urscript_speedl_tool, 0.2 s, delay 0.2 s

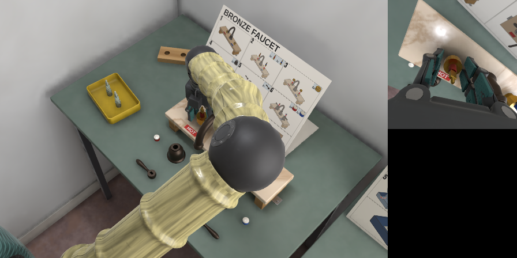R 11 1020 749, 0 100 0, 88 0 -48, 45. Camera 1129, -1 82 57, 100 1 0

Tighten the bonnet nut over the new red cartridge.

speedl(in_tool([0.002, -0.001, 0.001, 0.00, 0.01, -0.03]), a=5)
rq_move(151)
